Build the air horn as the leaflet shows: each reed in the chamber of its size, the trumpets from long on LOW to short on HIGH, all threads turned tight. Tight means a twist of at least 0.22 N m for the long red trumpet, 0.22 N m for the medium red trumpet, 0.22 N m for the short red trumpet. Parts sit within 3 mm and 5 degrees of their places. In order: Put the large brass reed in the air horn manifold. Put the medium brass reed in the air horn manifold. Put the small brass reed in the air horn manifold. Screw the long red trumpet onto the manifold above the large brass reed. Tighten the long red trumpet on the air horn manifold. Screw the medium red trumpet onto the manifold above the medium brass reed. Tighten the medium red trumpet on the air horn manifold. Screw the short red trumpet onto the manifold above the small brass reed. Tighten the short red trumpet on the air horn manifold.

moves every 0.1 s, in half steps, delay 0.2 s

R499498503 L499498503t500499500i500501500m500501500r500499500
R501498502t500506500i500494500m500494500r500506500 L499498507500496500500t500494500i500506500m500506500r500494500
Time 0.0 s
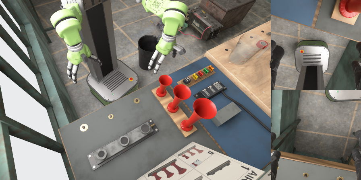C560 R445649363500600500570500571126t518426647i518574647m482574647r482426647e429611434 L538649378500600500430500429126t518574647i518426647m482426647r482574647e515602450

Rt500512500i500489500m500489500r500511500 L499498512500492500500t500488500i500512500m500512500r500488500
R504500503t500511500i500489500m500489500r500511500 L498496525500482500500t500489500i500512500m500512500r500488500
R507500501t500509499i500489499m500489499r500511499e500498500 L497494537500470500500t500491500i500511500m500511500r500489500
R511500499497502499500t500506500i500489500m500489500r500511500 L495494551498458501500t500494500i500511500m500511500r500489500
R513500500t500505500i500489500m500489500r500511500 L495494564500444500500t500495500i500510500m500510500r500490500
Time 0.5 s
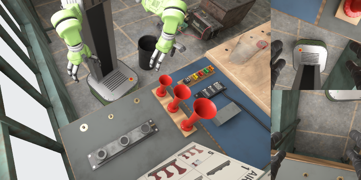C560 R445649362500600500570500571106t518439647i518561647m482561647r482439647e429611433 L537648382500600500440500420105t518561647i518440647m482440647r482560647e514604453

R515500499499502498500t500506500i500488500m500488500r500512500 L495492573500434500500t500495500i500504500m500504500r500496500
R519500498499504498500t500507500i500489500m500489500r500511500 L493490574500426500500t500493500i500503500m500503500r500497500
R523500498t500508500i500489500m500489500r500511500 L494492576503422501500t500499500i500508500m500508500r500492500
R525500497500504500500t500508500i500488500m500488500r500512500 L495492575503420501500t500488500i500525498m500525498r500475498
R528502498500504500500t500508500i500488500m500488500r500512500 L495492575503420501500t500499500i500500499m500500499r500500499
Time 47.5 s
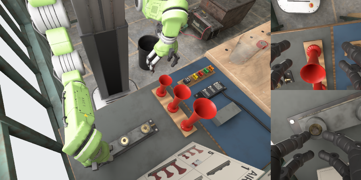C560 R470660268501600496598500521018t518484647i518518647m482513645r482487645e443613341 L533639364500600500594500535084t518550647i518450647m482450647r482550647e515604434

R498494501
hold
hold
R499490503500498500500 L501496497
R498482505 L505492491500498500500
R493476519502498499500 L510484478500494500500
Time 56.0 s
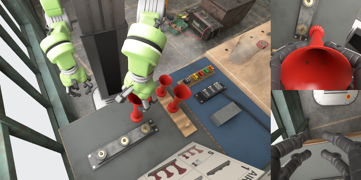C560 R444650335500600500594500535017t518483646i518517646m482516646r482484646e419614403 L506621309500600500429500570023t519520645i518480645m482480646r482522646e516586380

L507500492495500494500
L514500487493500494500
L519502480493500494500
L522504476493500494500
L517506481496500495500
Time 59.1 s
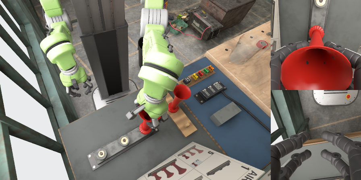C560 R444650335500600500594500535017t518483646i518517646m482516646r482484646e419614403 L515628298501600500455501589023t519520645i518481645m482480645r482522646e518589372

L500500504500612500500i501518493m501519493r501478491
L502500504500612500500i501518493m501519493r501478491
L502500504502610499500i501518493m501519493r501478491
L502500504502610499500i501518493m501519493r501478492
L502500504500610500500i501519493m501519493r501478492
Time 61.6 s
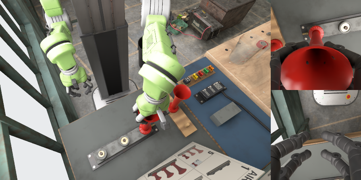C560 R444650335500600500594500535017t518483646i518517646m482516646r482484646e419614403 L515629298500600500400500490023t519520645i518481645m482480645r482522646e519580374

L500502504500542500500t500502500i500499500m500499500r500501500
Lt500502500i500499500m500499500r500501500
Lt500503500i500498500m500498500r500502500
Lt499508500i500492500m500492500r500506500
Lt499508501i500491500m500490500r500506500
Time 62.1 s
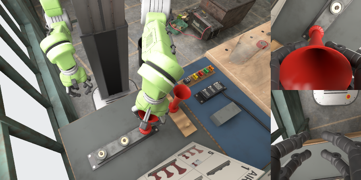C560 R444650335500600500594500535017t518483646i518517646m482516646r482484646e419614403 L515629298501600500408501539029t519523645i518477646m482477646r482524646e519579374

L501498502498496501500i500492500m500493500
L501496502498460501500t500502501i500497501m500497501r500503501
L501496502500416500500
L501498502500394500500
L501498502500390500500
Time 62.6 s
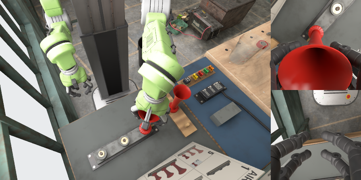C560 R444650335500600500594500535017t518483646i518517646m482516646r482484646e419614403 L515629299500600500402500520046t518531646i518468646m482468646r482530646e519581374

L499498503500390500500
L499496503500390500500
L499498503500392500500
L501498502500392500500
L501498502500390500500e501504497
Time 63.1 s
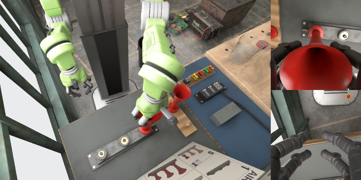C560 R444650335500600500594500535017t518483646i518517646m482516646r482484646e419614403 L515628298500600500431500427046t518531646i518469647m482469647r482531647e519586372

L499498503500390500500
L500498504500390500500e501500502
L502498504500390500500e501496502
L501496502500390500500e500496500
L499498503500390500500e500500500
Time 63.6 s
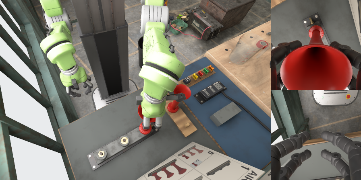C560 R444650335500600500594500535017t518483646i518517646m482516646r482484646e419613403 L515628298500600500525500403046t518531646i518469647m482469647r482531647e519587372

L499498503500390500500e500500500
L501498502500390500500e500498500
L501496502500390500500e500500500
L501496502500390500500e500500500
L499498503500390500500e500500500
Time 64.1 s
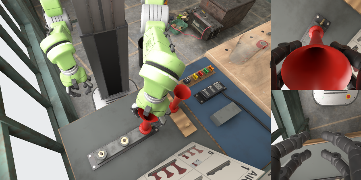C560 R444650335500600500594500535017t518483646i518517646m482516646r482484646e419614403 L515628298500600500596500471046t518531646i518469647m482469647r482531647e519587372

L499498503500390500500t500498500i500502500m500503500r500497500e500498500
L502498504500392500500t500493500i500508500m500508500r500492500e500498500
L501498502500396500500t500488500i500512500m500512500r500487500e500498500
L501498502500430500500t500488500i500512500m500512500r500487500
Lt500499500i500502499m500502499r500497499
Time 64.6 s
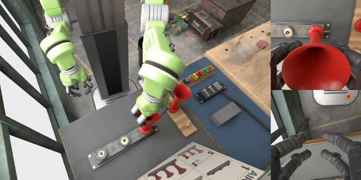C560 R444650335500600500594500535017t518483646i518517646m482516646r482484646e419613403 L515627298500600500576500565037t518526646i518473647m482473647r482527647e519587372

L499498503500514500500t500495497i500509496m500510496r500490496
L499500503500544500500t500489495i500518493m500519492r500482492e501488506
L499498503498572501500t500486494i500522491m500523491r500477490
L499496503498592501500
L499496503500602500500i500519493r500479492
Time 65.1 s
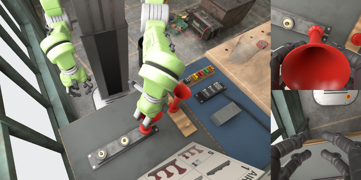C560 R444650335500600500594500535017t518483646i518517646m482516646r482484646e419613403 L515628298500600500576500565027t519522646i518478646m482478646r482522646e519585373

L499494503500604500500
L499494503500606500500
L499494503500606500500e501492502
L500494504500606500500
L500494504500604500500e500500500
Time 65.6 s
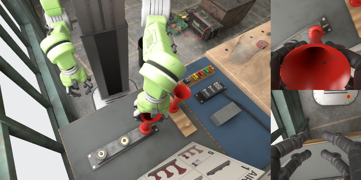C560 R444650335500600500594500535017t518483646i518517646m482516646r482484646e419613403 L515628298500600500597500476026t519521645i518479646m482478646r482521646e519581374

L499494503498604501500e499504498
L499494503498606501500
L500494504500606500500e499494498
L500494504499606498500e499498498
L499494503499606498500e499500498
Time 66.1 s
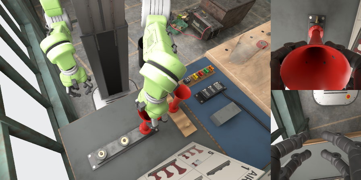C560 R444650335500600500594500535017t518483646i518517646m482516646r482484646e419614403 L515628298499600500536501407026t519521645i518479646m482478646r482521646e519581374

L499494503500606500500e499500498
L500494504500604500500e501498497
L500494504498604501500
L499494503498606501500e500498500
L500494504500606500500e500506496
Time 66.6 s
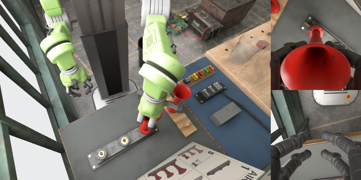C560 R444650335500600500594500535017t518483646i518517646m482516646r482484646e419614403 L515628298500600501443501418026t519521645i518479646m482478646r482521646e519581374

L500494504500606500500
L499496503500606500500t499490497i501515495m501516494r501483494
L500494504500604500500t500496499i500506498m500506498r500493498
L500494504500600500500t500501500i500499500m500499500r500501500
L499496503498566501500t500501500i500499500m500499500r500501500
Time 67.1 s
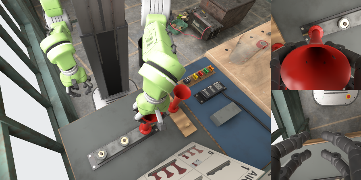C560 R444650335500600500594500535017t518483646i518517646m482516646r482484646e419614403 L515628298500600501400500501026t519521645i518478646m482478646r482521646e519579374

L502496504498526501500t500502500i500499500m500499500r500502500
Lt500502500i500499500m500499500r500502500
Lt500505500i500495500m500495500r500506500
Lt499508500i500493500m500493500r500508500
L499498503i500492500r500506500
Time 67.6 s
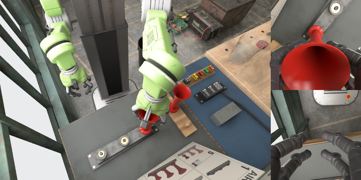C560 R444650335500600500594500535017t518483646i518517646m482516646r482484646e419614403 L515628298500600500408500539033t520524646i518475646m482475646r482525646e519577375

L499500503500476500500t499503500i500496500m500497500r500503500
L499500503500434500500i500499500
L501500502500402500500t500500501
L501498502500392500500
L502498504500390500500
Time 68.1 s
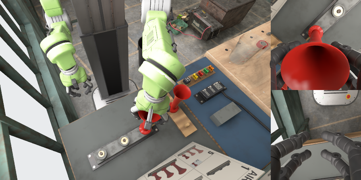C560 R444650335500600500594500535017t518483646i518517646m482516646r482484646e419614403 L515628298500600500400500508046t518531646i518468646m482469646r482531647e519580374

L502498504500390500500
L499500503500390500500
L499500503500390500500
L499498503500390500500
L501498502500390500500e501508497
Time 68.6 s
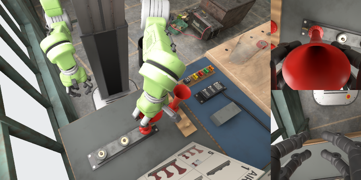C560 R444650335500600500594500535017t518483646i518517646m482516646r482484646e419614403 L515628298500600500441500420046t519531647i518469646m482469646r482531647e519585373

L501500502500390500500
L502500504500392500500e500500500
L499498503500392500500e500494500
L499498503500390500500
L499498503500390500500e499504498
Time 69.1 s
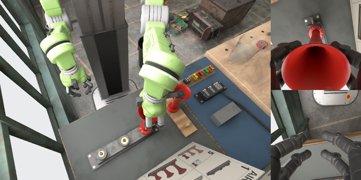C560 R444650335500600500594500535017t518483646i518517646m482516646r482484646e419614403 L515628298500600500537500407046t519531647i518469646m482469646r482531647e519587372

L501500502500390500500e500498500
L501500502500390500500e501496502
L502498504500390500500e501500502
L502498504500390500500e500502500
L501498502500390500500e500500500
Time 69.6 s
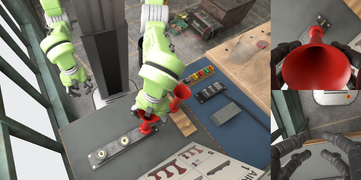C560 R444650335500600500594500535017t518483646i518517646m482516646r482484646e419613403 L515628298500600500598500482046t519531647i518469646m482469646r482531647e519587372

L499498503498390501500t500494500i500505500m500505500r500495500e500498500
L499498503498390501500t500488500i500511500m500511500r500489500e501500502
L501500502500414500500t500487500i500511500m500512500r500488500
L501500502500458500500t500492500i500511500m500511500r500489500
L501498502500500500500t500496498i500503499m500505498r500496498e501492502
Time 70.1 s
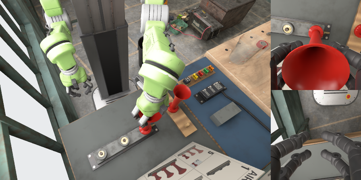C560 R444650335500600500594500535017t518483646i518517646m482516646r482484646e419613403 L515628298500600500568500573032t519523647i518475646m482475647r482525647e519587372

L499500503500530500500t500490496i500511496m500513495r500488495e501484506
L501500502500560500500t500485493i500519492m500522491r500480491
L501498502500586500500t499484493i500521491m500523490r500478491
L499496503500600500500t499485494i500520492m500522491
L499496503500604500500r500480493
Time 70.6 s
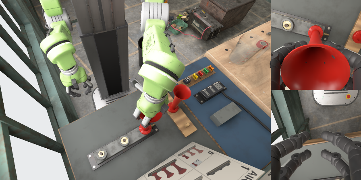C560 R444650335500600500594500535017t518483646i518517646m482516646r482484646e419613403 L515628298500600500582500557025t519520646i518479646m482478646r482521646e519584373

L499496503500606500500i500519493m500521492
L499496503498606501500m500522492e501494502
L499496503500604500500
L499496503500604500500e499500498
L499496503500606500500
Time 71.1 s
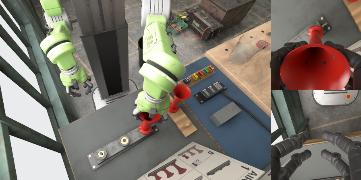C560 R444650335500600500594500535017t518483646i518517646m482516646r482484646e419613403 L515628298500600500594500465025t519520646i518479645m482478646r482521646e519581374

L499496503500606500500e500500500
L499496503500606500500
L499496503500606500500e500498500
L500496504500606500500e499502498
L500496504500604500500e500502500
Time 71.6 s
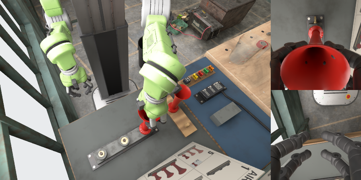C560 R444650335500600500594500535017t518483646i518517646m482516646r482484646e419614403 L515628298500600500524500403025t519520646i518479645m482478646r482521646e519581374

L500496504500604500500e500496500
L500496504500606500500e500498500
L500496504500606500500e499500498
L500496504500606500500e500500500
L500496504500606500500e500500500
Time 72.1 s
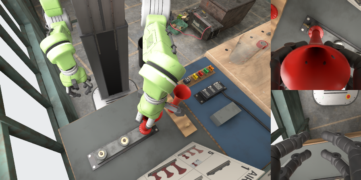C560 R444650335500600500594500535017t518483646i518517646m482516646r482484646e419614403 L515628298500600501434501425025t519520646i518479645m482478646r482521646e519581374

L500496504500606500500
L500496504500604500500t499493498i500510497m500511497r500490497e500496500
L500496504498604501500t500501500i500501500m500501500r500499500
L500496504498582501500i500499500m500499500r500501500
L502496504500542500500t500501500i500499500m500499500r500501500
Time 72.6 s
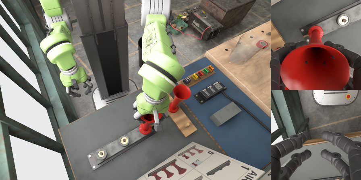C560 R444650335500600500594500535017t518483646i518517646m482516646r482484646e419614403 L515628298500600500401500512026t519520646i518479646m482477646r482521646e519580374

Lt500502500i500499500m500498500r500502500
Lt500502500i500499500m500498500r500502500
Lt499508500i500493500m500492500r500508500
Li500491500m500494500r500507500
L500500504500486500500i500493500m500496500
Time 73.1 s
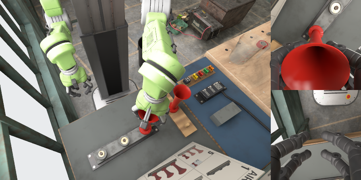C560 R444650335500600500594500535017t518483646i518517646m482516646r482484646e419614403 L515628298500600500408500539032t519524646i518476646m482474646r482524646e519579374

L499500503500448500500i500498500
L501500502500412500500
L501498502500398500500
L499498503500396500500
L499498503500394500500
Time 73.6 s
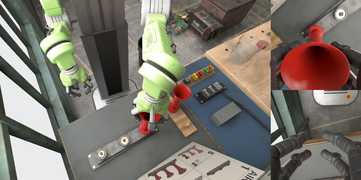C560 R444650335500600500594500535017t518483646i518517646m482516646r482484646e419614403 L515628298500600500400500495046t518531646i518469646m482469647r482531646e519582373

L502500504500394500500
L502500504500396500500
L501498502500394500500
L501498502500394500500e499504498
L499500503500396500500e500494500
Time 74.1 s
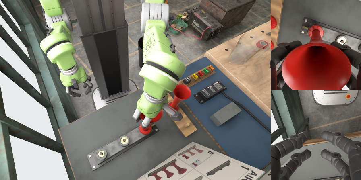C560 R444650335500600500594500535017t518483646i518517646m482516646r482484646e419614403 L515628299500600500447500415046t518531646i518469646m482469647r482531646e519588372

L499500503500396500500e498496501
L499498503500394500500
L499498503500394500500e500502500
L501498502500394500500e500494500
L502500504500396500500e500496500
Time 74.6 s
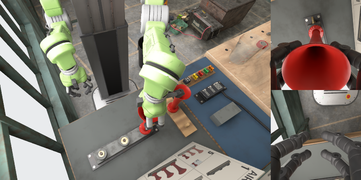C560 R444650335500600500594500535017t518483646i518517646m482516646r482484646e419613403 L515628298500600500541500409046t518531646i518469646m482469647r482531646e519588372

L502500504500394500500e500502500
L499498503500394500500e499500498
L499498503500394500500e499500498
L501498502500394500500e500500500
L501500502500394500500e500500500
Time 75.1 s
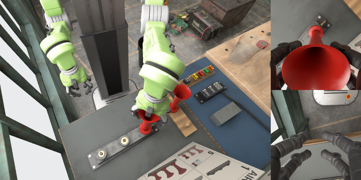C560 R444650335500600500594500535017t518483646i518517646m482516646r482484646e419613403 L515628298500600500598500482046t518531646i518469646m482469647r482531646e519587372

L501498502500396500500e500500500
L501498502500396500500e500500500
L499498503500394500500e500500500
L500500504500394500500t500496500i500504500m500504500r500497500e501500502
L500500504498394501500t500491500i500509500m500509500r500491500e501500502
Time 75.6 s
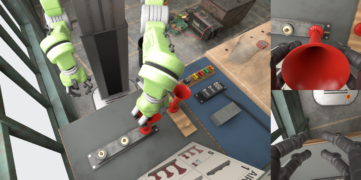C560 R444650335500600500594500535017t518483646i518517646m482516646r482484646e419613403 L515628298500600500570500571046t518531646i518469646m482469647r482531646e519587372

L501498502498408501500t500488500i500512500m500512500r500488500
L501498502500446500500t500489500i500512500m500512500r500488500
L501498502500488500500t500500499i500501499m500502499r500499499
L501500502500526500500t500495497i500508497m500510496r500493497
L501500502500554500500t500490495i500515494m500517493r500485494
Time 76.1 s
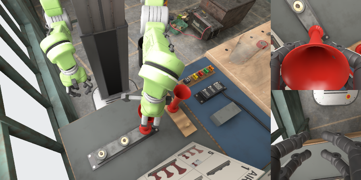C560 R444650335500600500594500535017t518483646i518517646m482516646r482484646e419613403 L515628298500600500505500600028t518522647i518478647m482477648r482522647e519588372

L500498504500584500500t500488495i500517493m500518493r500483493
L500496504500604500500i500516494r500484494e500478509
L499496503500612500500
L499496503498612501500t499490497
L500496504498612501500m500516494
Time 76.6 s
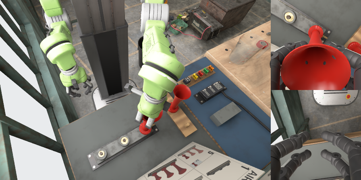C560 R444650335500600500594500535017t518483646i518517646m482516646r482484646e419613403 L515628298500600500567500575025t519521645i518479645m482479646r482521645e519584373

L499496503500612500500
L499496503500612500500e499494498
L499496503500614500500
L499496503500614500500e499498498
L499496503500612500500e499502498
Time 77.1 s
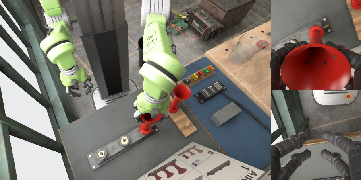C560 R444650335500600500594500535017t518483646i518517646m482516646r482484646e419613403 L515629298499600500598500481026t518521646i518479645m482479646r482521645e519581374

L499496503500612500500e499504498
L499496503500612500500
L500496504498612501500e501496502
L500496504498614501500e500502500
L499496503500614500500
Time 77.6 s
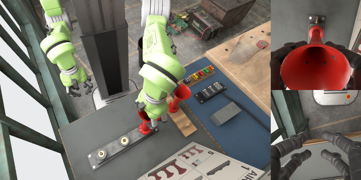C560 R444650335500600500594500535017t518483646i518517646m482516646r482484646e419613403 L515629298500600501534501406026t518521646i518479645m482479646r482521645e519581374

L499496503500612500500e499496498
L500496504500612500500e499504498
L500496504500608500500
Re501498497 L499496503500592500500e500500500
L499496503498576501500
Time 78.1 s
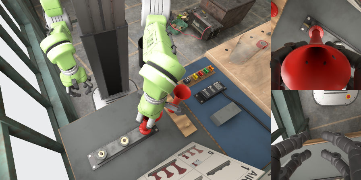C560 R444650335500600500594500535017t518483646i518517646m482516646r482484646e419614403 L515629298500600501436501423026t518521646i518479645m482479646r482521645e519581374

L500496504498560501500
Re500498500 L500496504500548500500e499500498
L499496503500536500500
L499496503500526500500
hold
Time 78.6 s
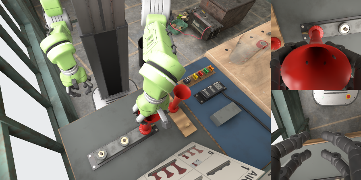C560 R444650335500600500594500535017t518483646i518517646m482516646r482484646e419613403 L515629298500600500404500472025t519521646i518479645m482479646r482521645e519581374

hold
L500496504500518500500
L500496504500532500500
L499496503500526500500
hold
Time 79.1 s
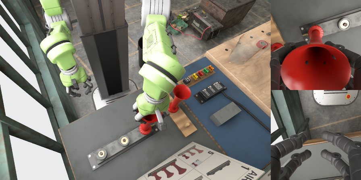C560 R444650335500600500594500535017t518483646i518517646m482516646r482484646e419613403 L515629298500600500401500486025t519520646i518479645m482480646r482521645e519581374

hold
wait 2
L500494504
L500492504
hold
hold
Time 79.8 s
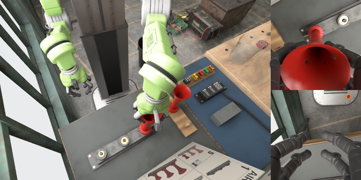C560 R444650335500600500594500535017t518483646i518517646m482516646r482484646e419613403 L515629298500600501400500493025t519520645i518479645m482480646r482521645e519580374

L500492504499502498500t499493497i501512496m501511496r501488496
L499492503500498500500t500498499i500504499m500504499r500496499
L499492503498496501500t500501500i500499500m500499500r500501500
L500494504498496501500t500501500i500499500m500499500r500501500
L500494504500496500500t500502500i500499500m500499500r500502500
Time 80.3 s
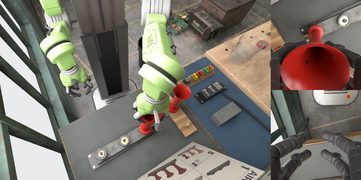C560 R444650335500600500594500535017t518483646i518517646m482516646r482484646e418613403 L515629298500600500400500490027t520521646i518478646m482478646r482522646e519580374

L501494502500494500500t500502500i500498500m500498500r500502500
L501494502t499506500i500495500m500494500r500506500
L500490504t499513500i500487500m500487500r500514500
Re500498500 L500488504t499517500i500483500m500481499r500518500e500500496
L501484502t500518500i500481500m500481500r500519500e499502494
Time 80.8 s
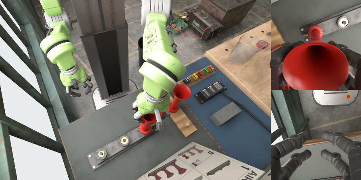C560 R444650335500600500594500535017t518483646i518517646m482516646r482484646e419613403 L515627298500600500401500487041t519529646i518471646m482472646r482529646e519580374

L501478502t500515500i500484500m500484500r500516500e498498492
L501470502r500510500e499486494
L499462503e499478494
Re502508499 L500456504e499480494
L500460504500498500500e498482492
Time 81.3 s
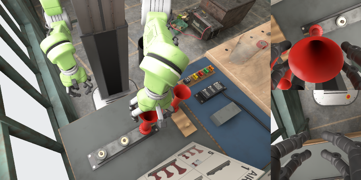C560 R444650335500600500594500535017t518483646i518517646m482516646r482484646e419613403 L515620298500600500401500487083t519549646i518450646m482451646r482550646e519578373

L501466502500492500500e498482492
L504472503502474499500e501484493
L508476507500456500500e501492497
Re500498500 L514478511498436501500e504500505
Re500496500 L523480516496422500500e508510512
